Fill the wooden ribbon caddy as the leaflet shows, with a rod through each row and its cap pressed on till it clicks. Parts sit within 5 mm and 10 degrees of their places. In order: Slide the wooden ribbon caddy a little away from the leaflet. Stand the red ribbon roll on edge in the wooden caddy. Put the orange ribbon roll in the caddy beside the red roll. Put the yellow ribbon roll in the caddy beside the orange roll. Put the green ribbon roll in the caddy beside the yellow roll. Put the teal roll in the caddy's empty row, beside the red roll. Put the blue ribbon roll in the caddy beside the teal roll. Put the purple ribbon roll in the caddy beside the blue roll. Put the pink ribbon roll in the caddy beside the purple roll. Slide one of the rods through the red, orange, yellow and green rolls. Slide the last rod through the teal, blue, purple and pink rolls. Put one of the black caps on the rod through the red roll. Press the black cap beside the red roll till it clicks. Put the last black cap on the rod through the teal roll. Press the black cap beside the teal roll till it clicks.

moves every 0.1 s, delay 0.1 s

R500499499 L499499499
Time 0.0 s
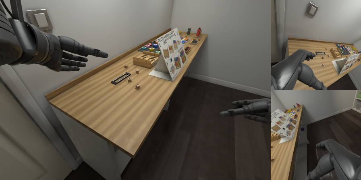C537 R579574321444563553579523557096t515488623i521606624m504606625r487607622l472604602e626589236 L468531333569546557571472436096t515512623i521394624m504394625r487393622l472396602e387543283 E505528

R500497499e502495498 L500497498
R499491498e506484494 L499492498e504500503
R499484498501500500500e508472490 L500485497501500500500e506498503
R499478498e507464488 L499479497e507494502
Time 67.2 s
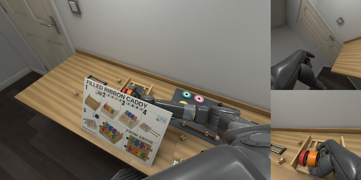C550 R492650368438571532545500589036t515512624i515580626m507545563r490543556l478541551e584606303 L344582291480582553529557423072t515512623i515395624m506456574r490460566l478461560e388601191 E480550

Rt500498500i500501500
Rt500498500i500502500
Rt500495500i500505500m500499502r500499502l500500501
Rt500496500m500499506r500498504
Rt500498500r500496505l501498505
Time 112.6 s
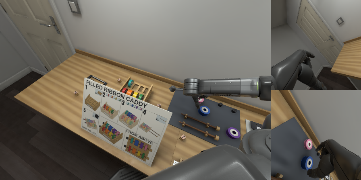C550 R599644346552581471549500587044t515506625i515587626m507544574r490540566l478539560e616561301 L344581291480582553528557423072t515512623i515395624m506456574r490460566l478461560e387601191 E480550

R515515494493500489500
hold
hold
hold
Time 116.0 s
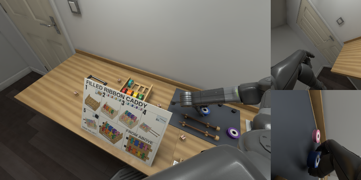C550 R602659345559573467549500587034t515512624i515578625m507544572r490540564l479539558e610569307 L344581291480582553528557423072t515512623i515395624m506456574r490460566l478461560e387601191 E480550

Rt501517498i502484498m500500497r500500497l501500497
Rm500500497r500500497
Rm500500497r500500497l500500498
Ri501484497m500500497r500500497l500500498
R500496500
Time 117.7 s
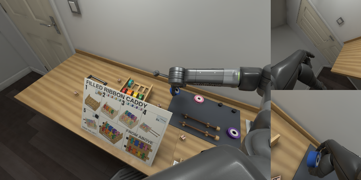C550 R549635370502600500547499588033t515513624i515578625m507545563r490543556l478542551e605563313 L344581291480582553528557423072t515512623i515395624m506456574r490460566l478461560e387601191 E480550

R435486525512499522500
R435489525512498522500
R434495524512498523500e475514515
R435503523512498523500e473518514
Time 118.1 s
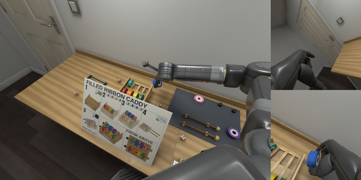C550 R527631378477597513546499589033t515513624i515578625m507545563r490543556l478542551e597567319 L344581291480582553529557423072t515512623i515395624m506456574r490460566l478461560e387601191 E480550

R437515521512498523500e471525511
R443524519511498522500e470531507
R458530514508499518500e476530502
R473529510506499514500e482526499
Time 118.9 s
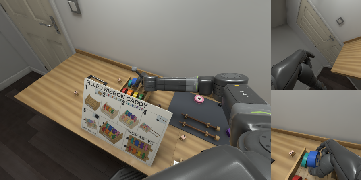C550 R500643387446580526544500590033t515513624i515578625m507545563r490543556l478542551e584581322 L344581291480582553529557423072t515512623i515395624m506456574r490460566l478461560e387601191 E480550

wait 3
R502499500
hold
R502499500
hold
hold
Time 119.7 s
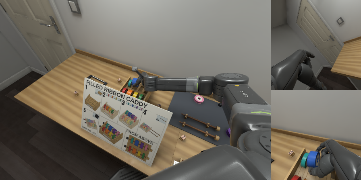C550 R501643387446580526544500590033t515513624i515578625m507545563r490543556l478542551e584581322 L344581291480582553529557423072t515512623i515395624m506456574r490460566l478461560e387601191 E480550

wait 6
R500504499500500501500
R499509499501501502500
R497509500
R496505501
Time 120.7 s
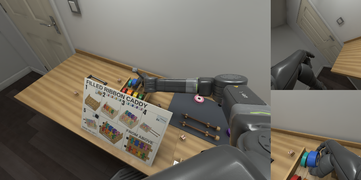C550 R500646387445579527544500590033t515513624i515578625m507545563r490543556l478542551e584583321 L344581291480582553529557423072t515512623i515395624m506456574r490460566l478461560e387601191 E480550

R497502502
R500504500500500501500
R503505499502500503500
R506506497503500506500
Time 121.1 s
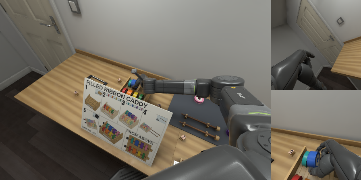C550 R500647387444578528544500590033t515513624i515578625m507545563r490543556l478542551e583584321 L344581291480582553529557423072t515512623i515395624m506456574r490460566l478461560e388601191 E480550

R507506497504500508500
R506505497504500509500
R504503498
hold
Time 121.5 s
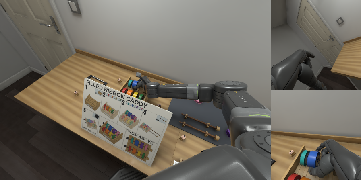C550 R501649387437571531544500590033t515513624i515578625m507545563r490543556l478542551e586587317 L344581291480582553529557423072t515512623i515395624m506456574r490460566l478461560e387601191 E480550

hold
hold
hold
hold
hold
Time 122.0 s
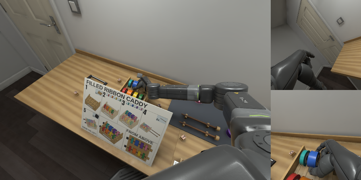C550 R501649387437571531544500590033t515513624i515578625m507545563r490543556l478542551e586588317 L344581291480582553529557423072t515512623i515395624m506456574r490460566l478461560e387601191 E480550

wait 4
Rt501508499i501492499
Rt500501500i500499500
R501499500t500499500i500501500
Rt500499500i500502500
Rt500498500i500502500
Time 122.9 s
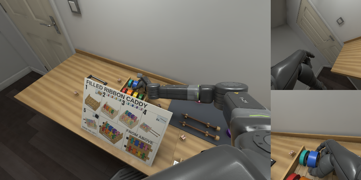C550 R501649387437571531544500590036t515511624i515580625m507545563r490543556l478542551e586588317 L344581291480582553529557423072t515512623i515395624m506456574r490460566l478461560e387601191 E480550

Rt500498500i500502500
Rt500496500i500505500m500499504r500498504l500499503
Rt500498500m500498507r500499503
Rm500499509r500498507l501498506
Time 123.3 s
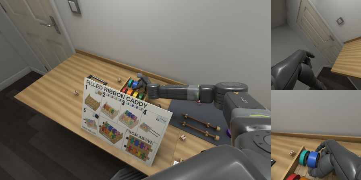C550 R501649387437571531544500590041t514508624i515584625m507544565r490542558l478541552e586587317 L344581291480582553529557423072t515512623i515395624m506456574r490460566l478461560e387601191 E480550

Rr500500504l501499503
Rm500501504r500500504l501498503
Rr500500502l501499503
R501492499m500500502r500500502
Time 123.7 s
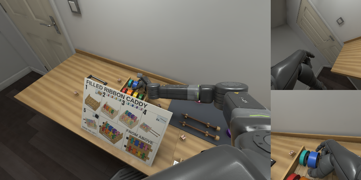C550 R501649387437571531544500590042t515507624i515586625m507544573r490541563l479539557e586587317 L344581291480582553529557423072t515512623i515395624m506456574r490460566l478461560e387601191 E480550

R501480499r500500502e506488503
R509468497496500498500l500500501e513476505
R521464492489501492500r500499501
R537469484483502487500t500499500i500502500
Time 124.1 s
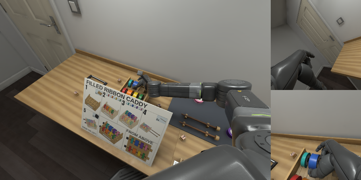C550 R503642386438573529545502590042t515507624i515586625m507543574r490541565l479539559e590580318 L344581291480582553529557423072t515512623i515395624m506456574r490460566l478461560e388601191 E480550

R550480476480503485500
R561492470479504484500i500501500
R565499469479506484500
R565502469480507484500e526477485
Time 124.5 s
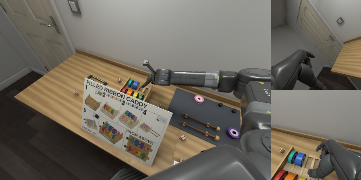C550 R522636377454588512550514585044t515507624i515587625m507543574r490540566l479539559e602569315 L344581291480582553529557423072t515512623i515395624m506456574r490460566l478461560e388601191 E480550

R564504469481507484500e524480484
R565505469481508484500e522484483
R564507468481509484500e520487483
R565508467481509484500
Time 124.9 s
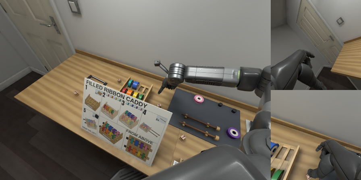C550 R546637365473596494562522575044t515507624i515587625m507543574r490540566l479539559e610562309 L344581291480582553529557423072t515512623i515395624m506456574r490460566l478461560e387601191 E480550

R563508467481509485500
R563507468481510485500
R563507467481510484500
R562507465482510484500
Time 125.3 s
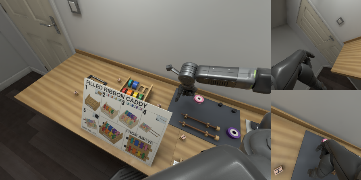C550 R570640352490596473575526561044t515507624i515587625m507543574r490540566l479539559e616559303 L344581291480582553528557423072t515512623i515395624m506456574r490460566l478461560e387601191 E480550

R561507464482510485500
R561507464483510485500
R561506464483510485500
R559506463483510485500
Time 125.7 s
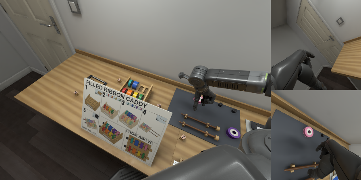C550 R597643336504587450588521543044t515507624i515587625m507543574r490540566l479539559e620558297 L344581291480582553528557423072t515512623i515395624m506456574r490460566l478461560e387601191 E480550

R559506461483510486500
R558507461483510485500
R557508460484509485500
R549510465485509485500
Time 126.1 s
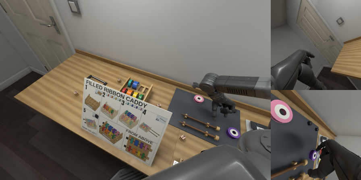C550 R617645322511574434595513529044t515507624i515587625m507543574r490540566l479539559e622558293 L344581291480582553528557423072t515512623i515395624m506456574r490460566l478461560e387601191 E480550

R538513472487508486500
R524512483490506489500
R511508492
hold
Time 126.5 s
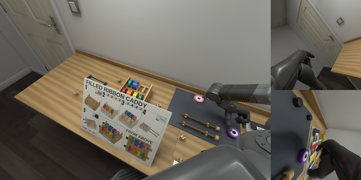C550 R630648312514561422598501519044t515507624i515587625m507543574r490540566l479539559e620561295 L344581291480582553528557423072t515512623i515395624m506456574r490460566l478461560e387601191 E480550

hold
hold
hold
R499499501e498499504
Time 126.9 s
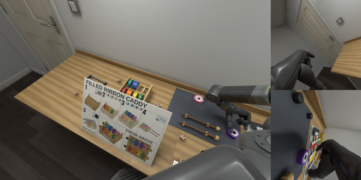C550 R630649312515560422598500519044t515507624i515587625m507543574r490540566l479539559e620562295 L344581291480582553528557423072t515512623i515395624m506456574r490460566l478461560e387601191 E480550

R498499501
hold
hold
hold
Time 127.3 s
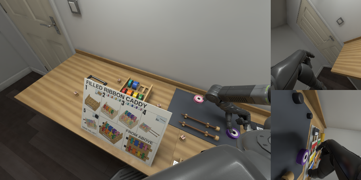C550 R630649312515560422598500519044t515507624i515587625m507543574r490540566l479539559e620561296 L344581291480582553528557423072t515512623i515395624m506456574r490460566l478461560e387602191 E480550

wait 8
R499508501
R499516501
R499522501
R500522501
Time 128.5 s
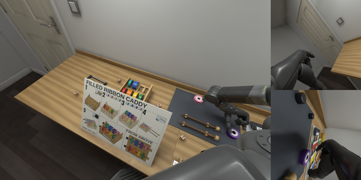C550 R630654312515560422598500519044t515507624i515587625m507543574r490540566l479539559e618564298 L344581291480582553528557423072t515512623i515395624m506456574r490460566l478461560e387602191 E480550

R499518501
R499513500t500502500i500497500
R499507500500500500500t500504500i500495500
R500503500t500504500i500495500
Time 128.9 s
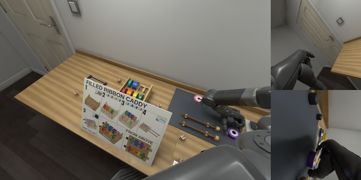C550 R630659312515560422598500519042t515507624i515586625m507543574r490540566l479539559e616567300 L344581291480582553528557423072t515512623i515395624m506456574r490460566l478461560e387602191 E480550

R500501501t500504500i500495500
Rt500504500i500495500
Ri500495500
R499500500t501502500i500497500
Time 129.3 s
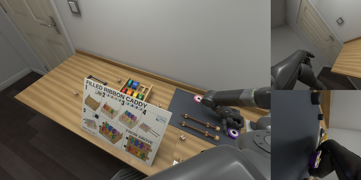C550 R630660312515560422598500519036t514511624i515580625m507543574r490540566l479539559e615568300 L344581291480582553528557423072t515512623i515395624m506456574r490460566l478461560e387602191 E480550

Rt501508499i501492499m500500498r500500498l500501499
Rt502514499i502487499m500500497r500500497l501500497
Rt502515498i502486498m500500497
R500496501t501516498i501484498m500500497r500500497l501501497
R499484501501499501500t501516498i501484498m500500497r500500497l501501497
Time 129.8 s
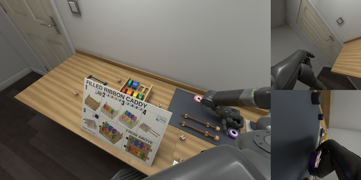C550 R630660312515560422598500519033t515513624i515579625m507543571r490540562l479539556e616568300 L344581291480582553528557423072t515512623i515395624m506456574r490460566l478461560e387602191 E480550

R494470505503498503500m500500497
R479461516509494507500m500500497r500500497l500500498
R462460529514490511500
R448467537516489513500m500500497r500501497l500500498
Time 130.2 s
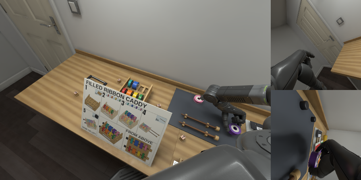C550 R623648317515569429596506526033t515513624i515578625m507543567r490540559l479540553e620560295 L344581291480582553528557423072t515512623i515395624m506456574r490460566l478461560e387602191 E480550

R442474541516489513500
R439480541514490512500m500500497l500501499
R438482541514490511500m500501498r499501499l500501499
R437483540513490511500e487503520
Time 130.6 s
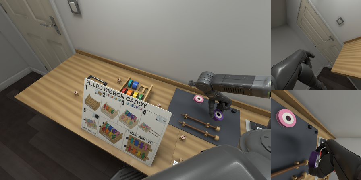C550 R601640333512583446590514541033t515513624i515578625m507544564r490541557l479541552e619559297 L344581291480582553528557423072t515512623i515395624m506456574r490460566l478461560e387602191 E480550

R436483538513490511500e485502522
R436482536513490511500m500501499r500501499l500501499e483502523
R436483534513491511500e482502523
R435483534514491512500
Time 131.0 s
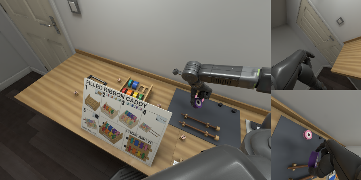C550 R577634347505592462582518555034t515513624i515578625m507545563r490542556l478542551e613559306 L344581291480582553528557423072t515512623i515395624m506456574r490460566l478461560e387601191 E480550

R434484534514490512500
R435485533515490512500
R435487533515489512500
R435490533516489513500
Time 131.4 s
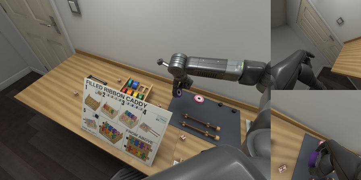C550 R552629360494598480571518568034t515513624i515578625m507545563r490542556l478542551e605561314 L344581291480582553528557423072t515512623i515395624m506456574r490460566l478461560e387601191 E480550

R435494533517489513500
R436501532518489513500e473510518
R437508532519488514500
R441520531519488514500
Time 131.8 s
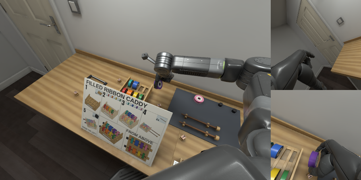C550 R527628373479598500557512581034t515513624i515578625m507545563r490542556l478542551e594565321 L344581291480582553529557423072t515512623i515395624m506456574r490460566l478461560e387601191 E480550

R448531528519489514500
R462536521516491511500
R476534513513493508500
R490521506
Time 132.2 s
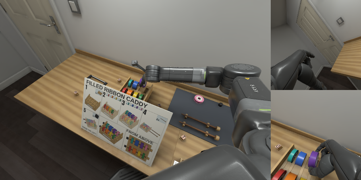C550 R510639383465592516545502589034t515513624i515578625m507545563r490542556l478542551e587575323 L344581291480582553529557423072t515512623i515395624m506456574r490460566l478461560e387601191 E480550

R498510501503498502500
hold
hold
hold
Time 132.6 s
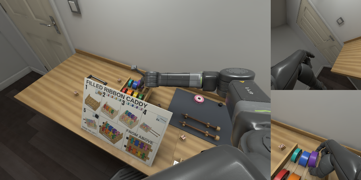C550 R509642383463591518543500590034t515513624i515578625m507545563r490542556l478542551e586576323 L344581291480582553529557423072t515512623i515395624m506456574r490460566l478461560e387601191 E480550

hold
hold
R503500500
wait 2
R501499500
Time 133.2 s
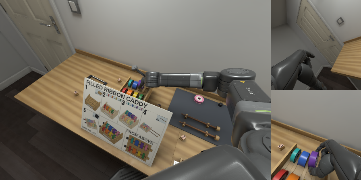C550 R510642383463591518543500590034t515513624i515578625m507545563r490542556l478542551e587576322 L344581291480582553529557423072t515512623i515395624m506456574r490460566l478461560e387601191 E480550

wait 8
R500503500
R500507500501501500500e497501501
R500510500
R500509501
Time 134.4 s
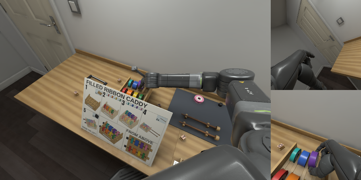C550 R510645383463591519544500590034t515513624i515578625m507545563r490542556l478542551e586577323 L344581291480582553529557423072t515512623i515395624m506456574r490460566l478461560e387601191 E480550

R498505502
R497503502
R497502501
R500504500
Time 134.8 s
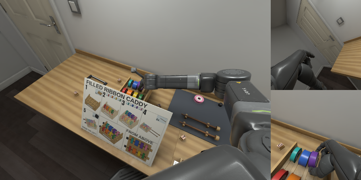C550 R508647384463591519544500590034t515513624i515578625m507545563r490542556l478542551e584578323 L344581291480582553529557423072t515512623i515395624m506456574r490460566l478461560e387601191 E480550

R503505499500500501500
R505505498
R506504498
R505502498
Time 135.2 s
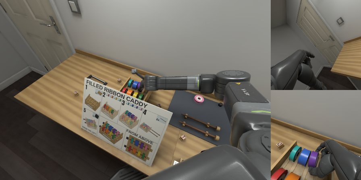C550 R509648383462591519544500590034t515513624i515578625m507545563r490542556l478542551e585579322 L344581291480582553529557423072t515512623i515395624m506456574r490460566l478461560e387601191 E480550

R504501498
hold
hold
hold
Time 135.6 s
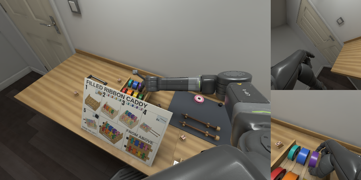C550 R510649383462591519544500590034t515513624i515578625m507545563r490542556l478542551e586579322 L344581291480582553529557423072t515512623i515395624m506456574r490460566l478461560e387601191 E480550

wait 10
Rt500510499i501490499
R500499499t500502500i500498500
Rt500499500i500501500
Rt500499500i500501500
R501499500t500498500i500502500
Rt500498500i500502500
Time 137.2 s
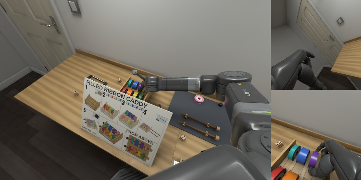C550 R510649383462591519544500590038t515511624i515581626m507545563r490542556l478542551e586579322 L344581291480582553529557423072t515512623i515395624m506456574r490460566l478461560e387601191 E480550

Rt500495500i500506500m500499503r500499502l500499502
Rt500497500i500505500m500498507r500499504l500499503
Rt500499500i500503500m500498507r500497505l501498506
Rm500499507r500499506l500499504
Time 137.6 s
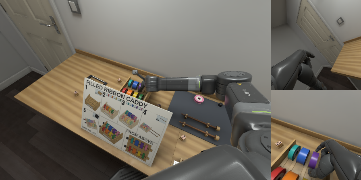C550 R510649383462591519544500590043t515507624i515586626m507543569r490541560l478540554e586579322 L344581291480582553529557423072t515512623i515395624m506456574r490460566l478461560e387601191 E480550

Rm500500505l500500502
Rr500501503l500500502
R501494500r500500502
R501482499r500500502
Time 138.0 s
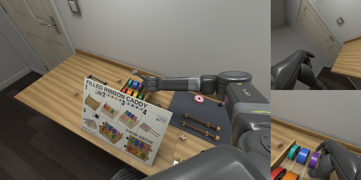C550 R510648383462591519544500590042t515508624i515586626m507543574r490540564l478540557e586579322 L344581291480582553529557423072t515512623i515395624m506456574r490460566l478461560e387601191 E480550

R508471498500499496500l501500502
R522465496498496486500r500500501e513475502
R539471493496493477500t500499500i500501500e516470501
R554483490495492472500l500499501
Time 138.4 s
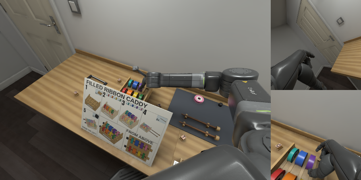C550 R515639382471594517541496591042t515508624i515586626m507543574r490540566l479540559e590571322 L344581291480582553529557423072t515512623i515395624m506456574r490460566l478461560e387601191 E480550

R563498488494492472500
R567507487494492473500
R568509487494492474500
R567509487495492474500e523489485
